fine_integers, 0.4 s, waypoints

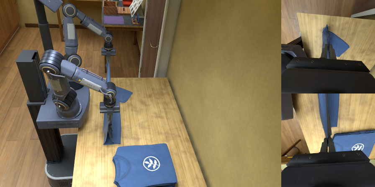R 320 -305 247, 0 0 -100, 100 0 0, 3. L 320 315 246, -1 0 -100, 100 0 -1, 4. Base. Camera 309 -1176 1206, 15 74 -65, 99 -13 9
32028,-30516,24681,-22165,-22262,3,349,32024,31487,24632,-22198,-22147,80,412,0,0,0

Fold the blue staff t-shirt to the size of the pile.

34802,-30464,22765,-22097,-22190,135,51,34798,31493,22706,-22152,-22072,233,620,3,4,0
